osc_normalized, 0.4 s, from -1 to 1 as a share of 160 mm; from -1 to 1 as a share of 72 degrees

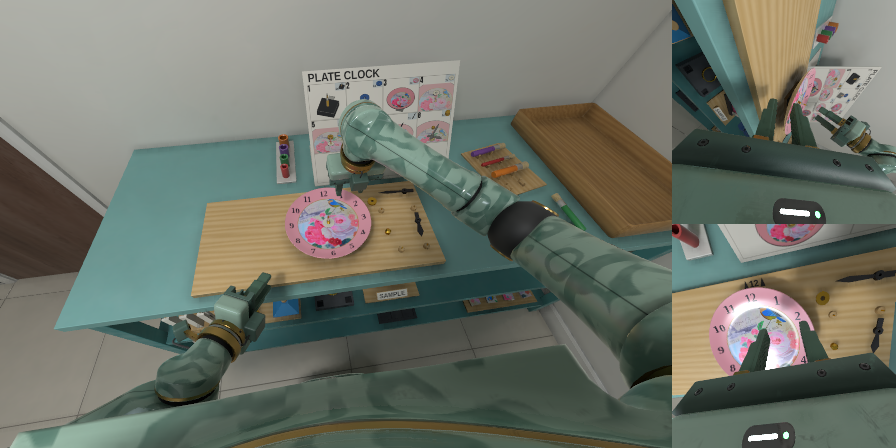R 532 -98 126, 26 4 -96, 7 -100 -2, 42. L 341 110 79, 82 -37 -44, 40 -19 90, 20. Base. Head -8 56. Camera 130 -10 581, 56 -8 -83, -14 -99 0

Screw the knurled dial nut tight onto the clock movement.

[0.184, -0.368, -0.028, -0.012, 0.164, -0.134, 0.23, 0.000, 0.000, 0.000, 0.000, 0.000, 0.000, 0.63, 0.000, 0.000, 0.000, 0.000, 0.000]
